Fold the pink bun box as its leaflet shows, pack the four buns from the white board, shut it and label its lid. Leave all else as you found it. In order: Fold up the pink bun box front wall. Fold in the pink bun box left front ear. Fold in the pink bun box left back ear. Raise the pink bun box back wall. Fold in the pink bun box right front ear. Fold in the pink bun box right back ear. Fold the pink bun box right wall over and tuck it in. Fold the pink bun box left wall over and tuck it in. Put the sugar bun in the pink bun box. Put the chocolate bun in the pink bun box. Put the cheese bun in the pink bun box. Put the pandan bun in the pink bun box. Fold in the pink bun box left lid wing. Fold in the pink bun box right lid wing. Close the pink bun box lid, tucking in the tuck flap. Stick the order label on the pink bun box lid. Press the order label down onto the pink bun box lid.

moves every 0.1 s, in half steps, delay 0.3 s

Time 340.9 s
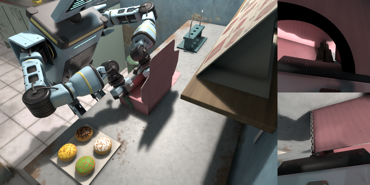C543 R488662402546583469556500583009e403618371 L527662443557579477537500593002e512593527

R508508491
hold
hold
R506514493498500498500
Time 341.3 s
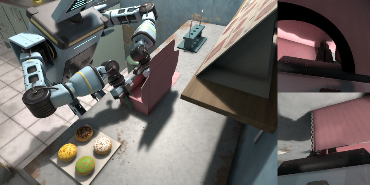C543 R488661402546583469556500583016e403618371 L527662443557579477537500593002e512593527

hold
hold
hold
L509528498495500493508
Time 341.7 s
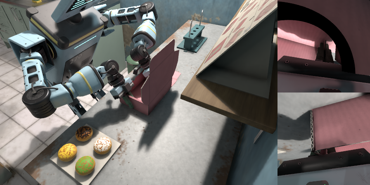C543 R488661402547583469555500583017e403618371 L527662443557579477537500593002e512593527

L511528496494500491500
hold
L511528494492500490508
hold
hold
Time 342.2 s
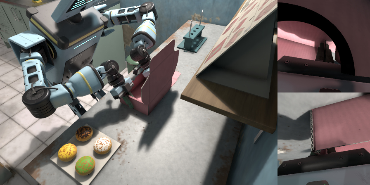C543 R488661402547582469555500583016e403618371 L527662443558578477537500593003e512593527

hold
R506516493498500500484 L511530496493500494490
hold
hold
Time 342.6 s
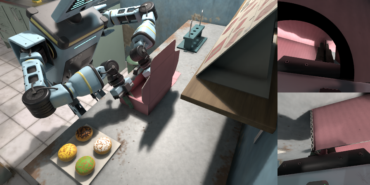C543 R488661402547582469555500583016e403618371 L527661443559577476537500593003e512593527

R506516493498500498500
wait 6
R505526495498500498507
R505536495
R507546495
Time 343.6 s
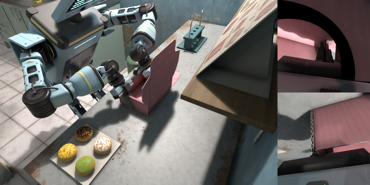C543 R488661402547583468556500583009e403618371 L527661443559577477537500593002e512593527

R505554495
R505554495
hold
hold
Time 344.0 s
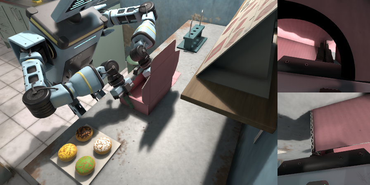C543 R488661402547582468556500583010e403619371 L527661443559577477537500593002e512593527

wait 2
R507532493498500498510 L509530494495502495508
R506514493498500498505e495498497
R507510493 L507532497496502497500
R507510493495500495500 L502532500498500502508
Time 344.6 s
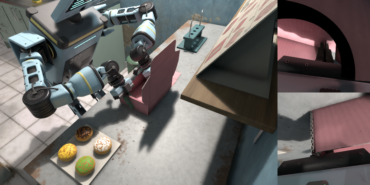C543 R488662402546583469556500583011e403619371 L527661443559577477537500593002e512593527

L500532502501500506500
L497532504503502507500
L497532504501502504508
hold
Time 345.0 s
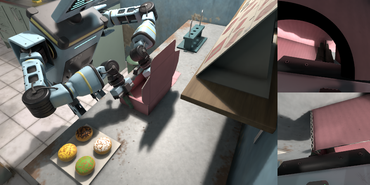C543 R488661402547583469556499583014e403618371 L527661443558578477537500593003e512593527

hold
hold
hold
R506508493
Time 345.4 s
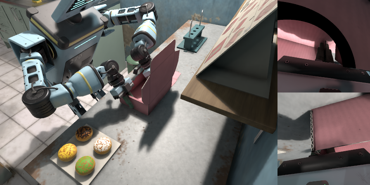C543 R488661402547582469556499583014e403618371 L527662443556580478537500593003e512593527

R506502493
R506500493 L500530502501500504500
L500530502503500507500
L500530502503502507500
L500530502503502505500
hold
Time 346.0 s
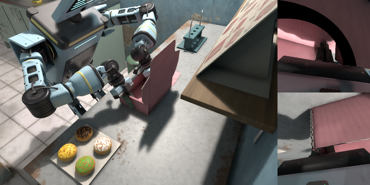C543 R489660402547582468556500583014e403618371 L527662443555580478536500593003e512593527

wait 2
L500530502505500507500
L500530502506500509500
L500530502506502509500
hold
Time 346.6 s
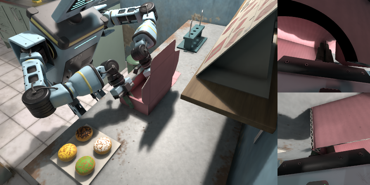C543 R489660402548582468556500583015e403618371 L527662443554581479537500593003e512593527

hold
hold
hold
R503502496500500500504 L500536502505500505492e498508489
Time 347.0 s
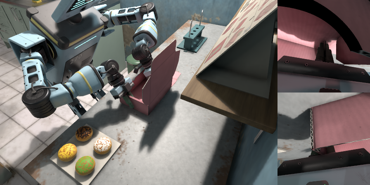C543 R489660402548582468556500583015e403618371 L527662443553583480537499593003e512593527

R500502500 L500542502
R484502509 L500542502505500507500
R467502520
R469504520
R481504512
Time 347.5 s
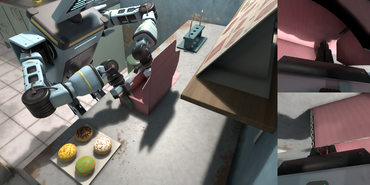C543 R487660403548582468556500583019e402618371 L527662443552583480537500593003e512593527

R493502503
R500502498
hold
hold
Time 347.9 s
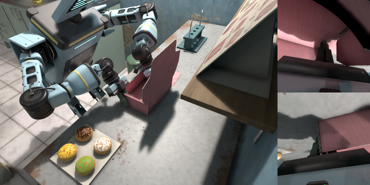C543 R482660406548582468556499583019e400619370 L527662443552583480536500593002e512593527

R529502477e507490504
R553502462500500500481
R541506470
R515512485
R508520491
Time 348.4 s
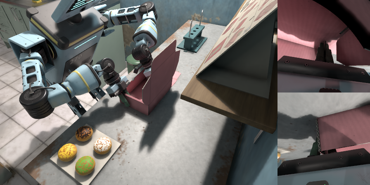C543 R487660403548582468556499583011e402617371 L526662443552583480536500593002e512593527

R508526491
R508528491
hold
hold
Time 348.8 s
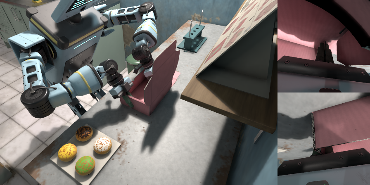C543 R488660402548582469555500583009e402618371 L527662443552583480536500593003e512593526

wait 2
R508536491500502500506
R510542492
R507548493
R507550493502502502506
R507548493
hold
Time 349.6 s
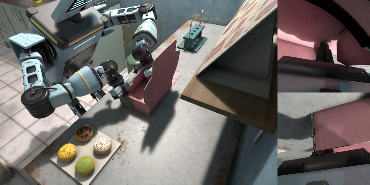C543 R488661402548582468555500583010e402618371 L527662443552583480536500593003e512593526

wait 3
R510540492498502498490 L499532504507504506519
R510538492 L497518504507504507500
R510534492 L487482501509506514500
R509530494 L475442493510510520500
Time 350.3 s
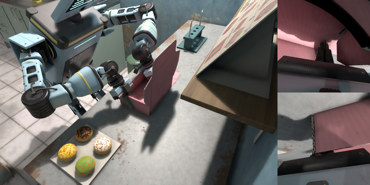C543 R488661402547583469555500583010e402619371 L527662443552583480536500593003e512593526

L485408503510508520500e494454521
L495412524510508522500e496456530
L517434546510508522500
L533460566512508523478
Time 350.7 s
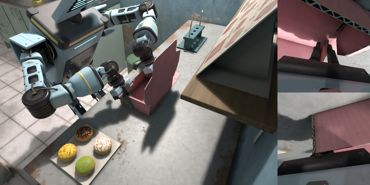C543 R488661402547583469555500583009e402619371 L523653444543589483540498592022e511587529

L547486577510506522500
L555506581510506520500
L557518581510506520500e512520562
L557522579510506520500e507516553
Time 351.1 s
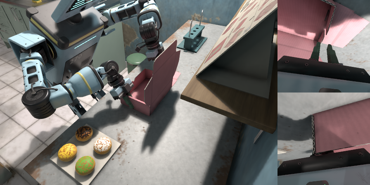C543 R488661402547583469555500583009e402619371 L527640456528595488545498589013e513585542

L552538572510508520500
L544556562512508523500
L533562546510506519500
L521556527508504512500
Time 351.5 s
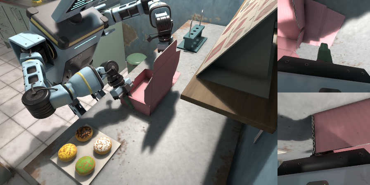C543 R488661402547583469555500583009e402619371 L539643473513599494550499587000e515590553

L510536510503502507500
hold
hold
hold
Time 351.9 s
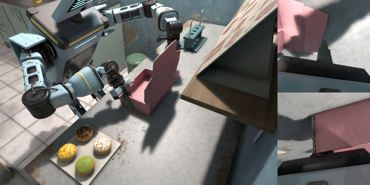C543 R488661402547583469555500583009e402619371 L544655483501600500554500584000e517596555

hold
L513526499
L520546502e504514493
L516550501
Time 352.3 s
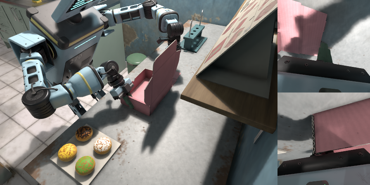C543 R488661402547583469555500583009e402619371 L544655483500600499553500585000e517596555

L507538497
L500524492
L495510485
L492506480
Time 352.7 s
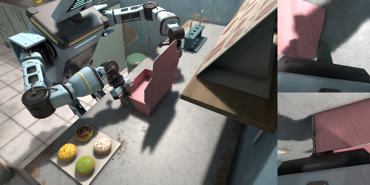C543 R488661402547583469555500583009e402618371 L547664483500600500553500585000e517600554

L492506480
L495506485
hold
L497506487500502502500
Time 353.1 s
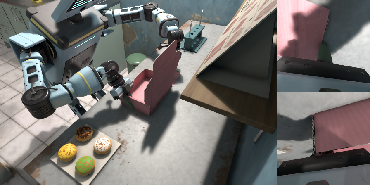C543 R488662402547583469555500583009e402618371 L546664481501600500553499585000e517600553

hold
hold
L495496487
L493484484495502503500
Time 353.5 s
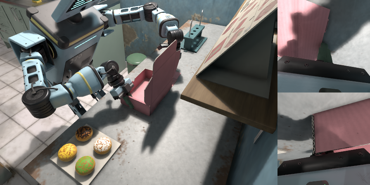C543 R488662402547583469555500583009e402618371 L546664481501600501553498585000e517600552

L492468480488502508500
L489462475479500514500
L484464470472500519500
L479474463469502520500
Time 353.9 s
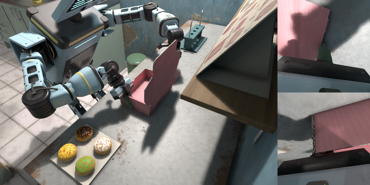C543 R488662401547583469555500583009e402618371 L546661481500600499554501584000e517599553

L474484456469502514500e502508521
L472490449471500504512
L475488452480498490500
L483474462486496477530
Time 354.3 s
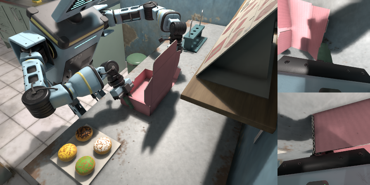C543 R488662401547583469556500583009e402618371 L543653476489597479552524582000e517600558

L483460464492494468500
L481454461495494464530
L477458454495494464500e492456478
R507530495498500498500 L470468447495494466518e492460468
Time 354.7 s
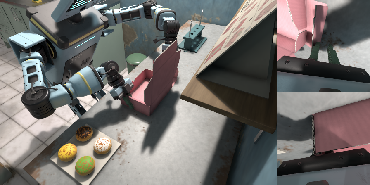C543 R488662401547583469556500583009e402618371 L538648467504595468554525580034e517597560

L464484439494496468500e494472458
L458502434492496470500e494478448
L460526439493496474500
L468542448496498481500
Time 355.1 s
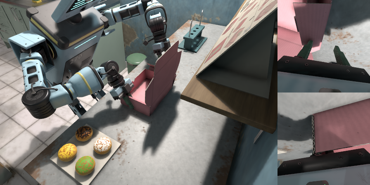C543 R488662401547583469556500583009e402619371 L531640457530588465556514582066e515589554

L483554472503498486500
L497560493510496490500
L505560505513496495500e499512473
L510558510511498496460
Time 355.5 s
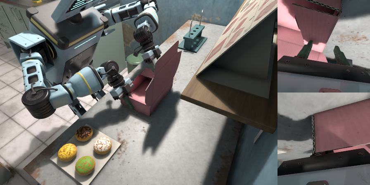C543 R488662401547583469555500583009e402619371 L523646447545581462555508583066e515589542

L515550515509498498460
L514536513504498499460
L511526506502498500460
L511528506504498501471
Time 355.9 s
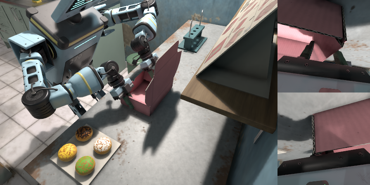C543 R488662401547583469555500583009e402618371 L523657448548581468554501584042e515592539

L511528506
L509530504
L509532504
hold
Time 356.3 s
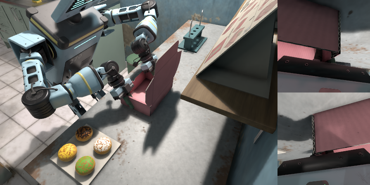C543 R488662401547583469555500583009e402619371 L524659449548581468554501584009e515594539

hold
hold
hold
hold
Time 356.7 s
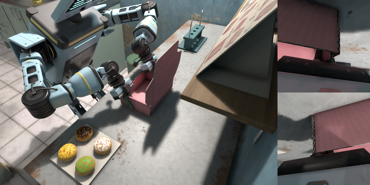C543 R488662401547583469555500583009e402619371 L524659449549581468555501584008e515594539

hold
L508538502502498500506
L506544499
L505550497
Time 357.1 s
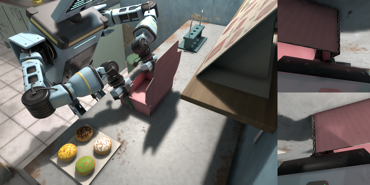C543 R488662401547583469555500583009e402619371 L524659449549581468555501584008e515594539

L505552497502498500506
L505550495502498500500
hold
hold
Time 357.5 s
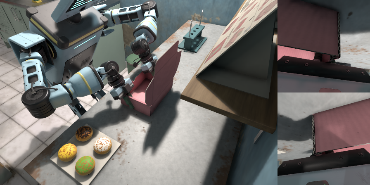C543 R488662401547583469555500583009e402619371 L523660449548582469554501584010e515595538

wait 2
R505522497498502498521 L507532495501498496521
R505514497 L505522495e499500494
R503506496 L505508495499498496500
R503492496 L505494495497500495500
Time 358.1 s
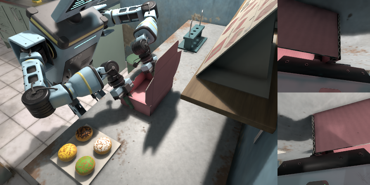C543 R488662401547583469555500583009e402619371 L523661449547583469554501584009e515595538

R500458500502500502500 L505474497497514495500
R494424501505500507540e504454499 L502456500497528495500
R482410488506498511540e491446494 L497446504497534495500
R470420467507498514540e474454488 L495448505496534497500
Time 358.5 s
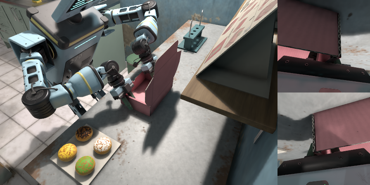C543 R488660401546583469556500583030e402617371 L523660448546583468556501583030e515593540

R457446442509500514532e455470482 L503446507496534499500
R448474426509500514500e435486476 L508452512498536502500
R445486419508500512500 L515454517498536500500
R443488419508498512500 L520458522498536500500
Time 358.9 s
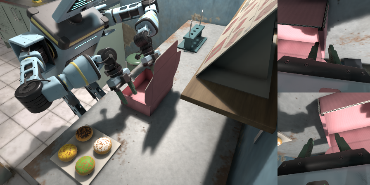C543 R484642396540588474555500584080e397607369 L523648449539581456575501567030e515589551

R443492419508498512500 L525460528496536499500e495500556
R446494417508500512500 L531464529496536499500
R448496416508500512500 L535468530496536499500
R452500415507500514500 L537470528498536500500
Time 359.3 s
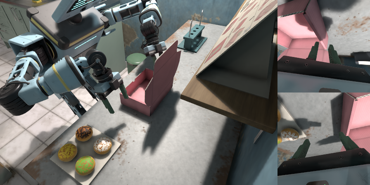C543 R472638379531593480554500584091e383606364 L527638454526580446590501544030e514588563

R460510416509500514500 L536472524498536500500
R467524424509500516500e486500499 L533472517498536498515
R481540443508500512500 L534474505498536498500
R495546466505500507500 L534474495498538500500
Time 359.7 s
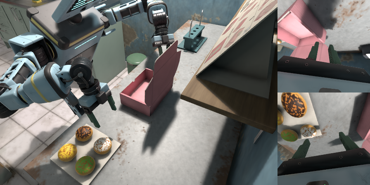C543 R461638361523596486554500584091e374607363 L534631460511579439598502519030e514592570

R501534486501500504500 L540476484498538500500
R503510496 L546476477496534497500
L540480476496530497500
L531484478498524498500
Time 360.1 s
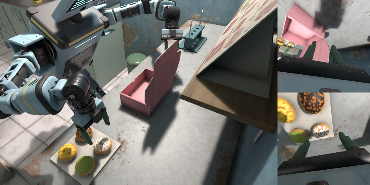C543 R457646350515598491554499584091e374609363 L542625461494578437600501492045e516595564

L517492485
hold
L502500502498500500500
hold
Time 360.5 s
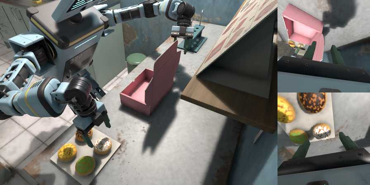C543 R457646350515598491554500584091e374609363 L549621456482577439596500472045e517596552

R500502500 L500502500500500500500
hold
hold
R498500500 L500498500
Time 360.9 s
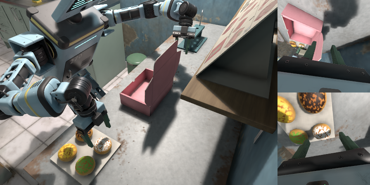C543 R457646350515598491554500584091e374609363 L550621456482576438596500471045e517596552

R498498502 L498496502
L496498501
L498500502
hold
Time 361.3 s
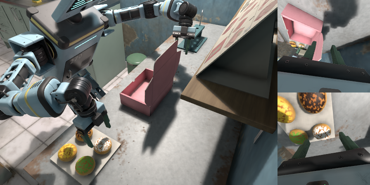C543 R457646350515598491554500584091e374609363 L549621456482577438596500472045e517596552

L500500500
R500504500
R504532493
R508568481
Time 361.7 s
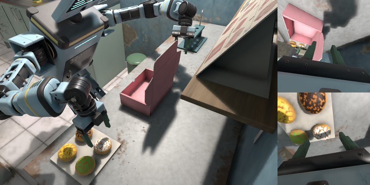C543 R457646350515598491554500584091e374609363 L549621456482577438596500472045e517596553

R508576483
R504560493
R500532500
hold
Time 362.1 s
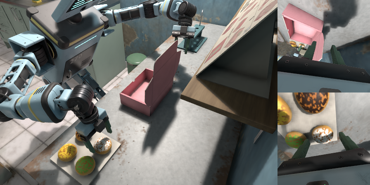C543 R458657347515598491554500584091e374613363 L549621456482577438596500472045e517596553

R500500500
R500500500500500500473
hold
hold
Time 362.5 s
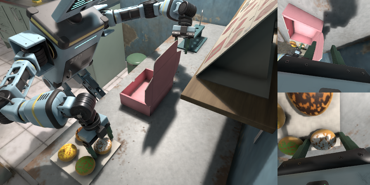C543 R458661347515598490554500584091e374615363 L549621456482577438596500472045e517596553

hold
hold
hold
hold
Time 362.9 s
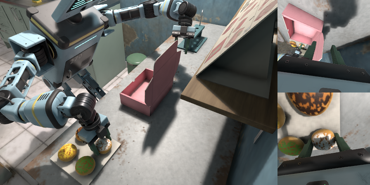C543 R458661347515598490554500584064e374615363 L549621456482577438596500472045e517596553

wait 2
R500472500
R501442504e506476499
R505420517e508464500 Le497492504
R507416536
R519428557
